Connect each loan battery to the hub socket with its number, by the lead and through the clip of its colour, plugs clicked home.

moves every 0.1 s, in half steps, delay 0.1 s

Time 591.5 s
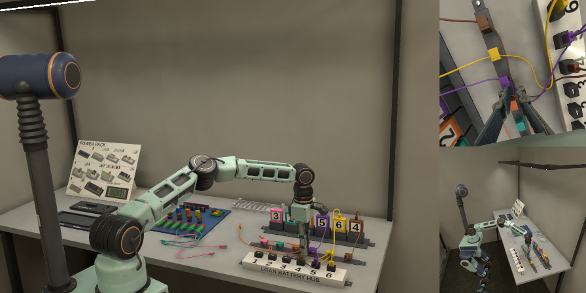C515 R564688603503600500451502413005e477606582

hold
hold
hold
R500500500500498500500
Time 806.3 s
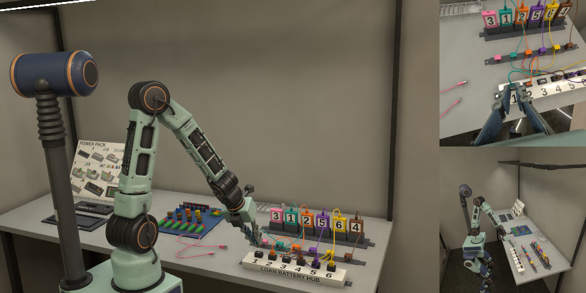C515 R518669588533586538590484458014e449538538

hold
hold
hold
hold
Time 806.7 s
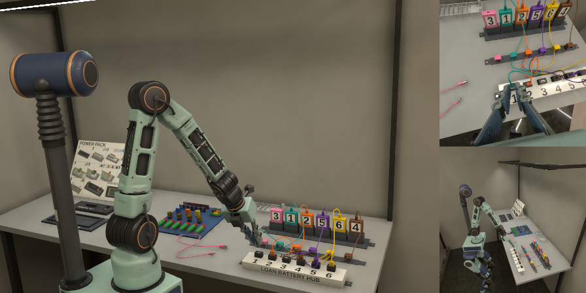C515 R518669588533586538590484458014e449538538

hold
hold
hold
hold
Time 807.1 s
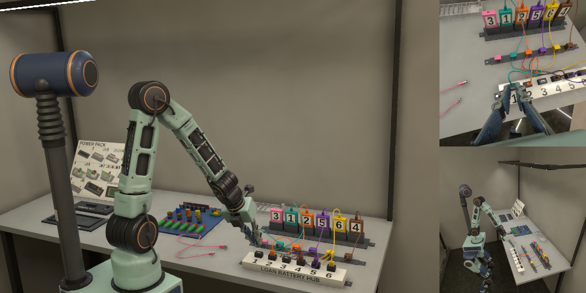C515 R518669588533586538590484458014e449538538

hold
hold
hold
hold
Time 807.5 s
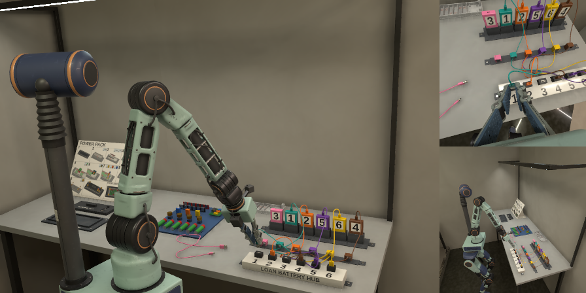C515 R518669588533586538590484458014e449538538

hold
hold
R502508501
R502516501
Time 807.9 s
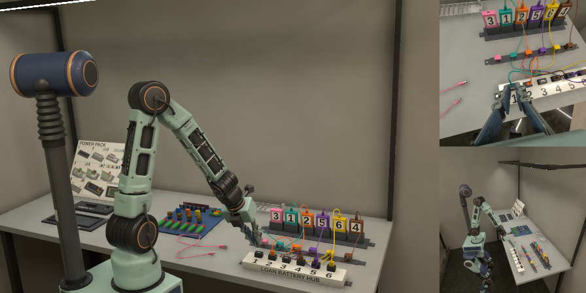C515 R518669588533586538590484458014e450538539

R502518501
R502518501
R502514501
R500510503498500499500
